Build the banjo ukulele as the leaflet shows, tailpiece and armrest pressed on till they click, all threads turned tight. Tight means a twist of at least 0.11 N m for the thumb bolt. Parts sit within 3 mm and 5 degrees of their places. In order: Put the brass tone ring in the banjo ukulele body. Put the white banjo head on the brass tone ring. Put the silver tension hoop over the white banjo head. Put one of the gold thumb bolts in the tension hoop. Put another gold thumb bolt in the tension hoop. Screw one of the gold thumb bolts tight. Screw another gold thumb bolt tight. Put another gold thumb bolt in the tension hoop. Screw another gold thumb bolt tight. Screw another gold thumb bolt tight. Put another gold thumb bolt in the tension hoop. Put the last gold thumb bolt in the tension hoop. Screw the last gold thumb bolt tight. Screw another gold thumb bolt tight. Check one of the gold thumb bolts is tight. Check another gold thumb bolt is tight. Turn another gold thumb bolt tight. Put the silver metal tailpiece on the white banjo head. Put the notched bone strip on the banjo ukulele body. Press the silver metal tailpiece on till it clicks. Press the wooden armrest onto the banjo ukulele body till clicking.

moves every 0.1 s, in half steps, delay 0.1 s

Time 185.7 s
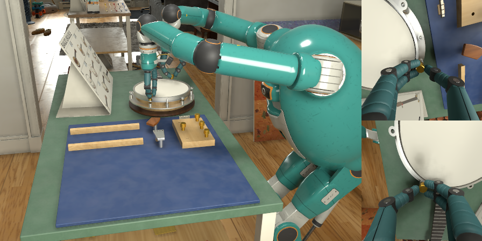C523 R493614636500600499404500473008t500487644i512513646m488512645e533572697 L473617580501600499489499401007t500513645i512489646m488487646e520567523

R498500500500546500500t500507497e504488500 L498500502500546500500
R500500500500588500500 L498500502502588500500
R498500500500608500500t500509496i500495498m500496498 L498500502502608500500t500490496i500506498m500507498
R498500498500612500500t500510496i500493498m500495498 L498500502500612500500t500489495i500507497
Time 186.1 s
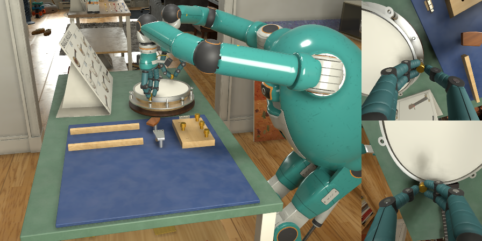C523 R493614636500600499400500506008t500487645i512513646m488512645e534570697 L473617580500600500457500410007t500513645i512489646m488488646e520568523

R498500500502612500500t500511495i500493497m500494497 L500500504500610500500m500508497
R498500500502610500500m500494498 L500500504500610500500
R496500500500612500500t500512495i500492497e504490502 L500498504500612500500
R498498500500612500500 L502498504500612500500
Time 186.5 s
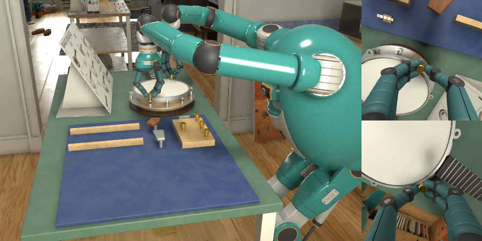C523 R493614635500600499446501584007t500487645i512512645m488511645e533569697 L473617580500600500402500482007t500513645i512489646m488488646e520568524

R498498502500610500500 L502500502500610500500
R498500502502610500500 L500500502500610500500
R498500502502612500500 L502498502500612500500
R498498502502612500500e502490500 L502498500500612498500
